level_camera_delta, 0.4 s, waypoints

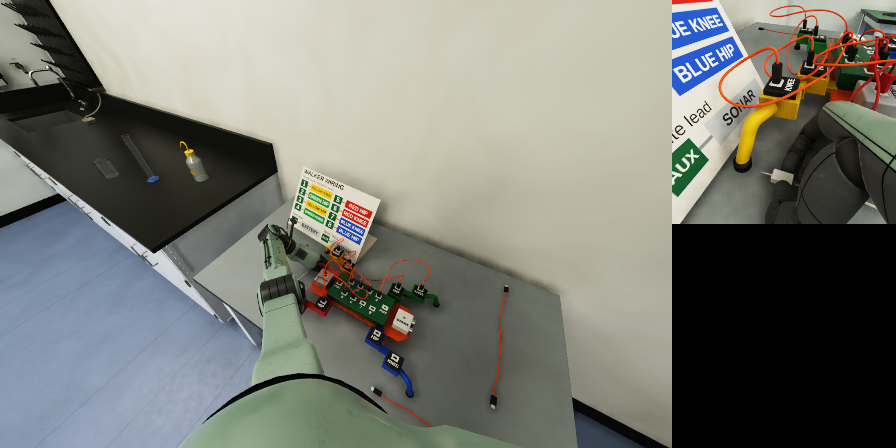R -76 809 611, 28 87 41, 80 3 -60, 3, tips 23 39 129, 24 72 131, 8 52 90, -13 48 80. Base. Head -24 44. Camera 807, 0 69 72, 100 0 0

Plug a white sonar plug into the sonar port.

R499502501500500500497t500505498i501494498m500500499r500500499 B500500500
